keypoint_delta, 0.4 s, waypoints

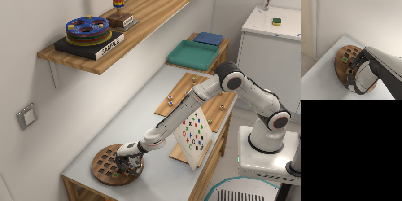R -141 1179 985, -6 100 -7, -87 -2 49, 11, tips 24 41 155, 25 84 157, 9 62 98, -14 58 86, -31 57 78. Base. Camera 1971, -1 60 80, 100 2 0

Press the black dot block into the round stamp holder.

R491491501518500497488499513t499491500i498516499m500499507r500498505l500500502 B500500500
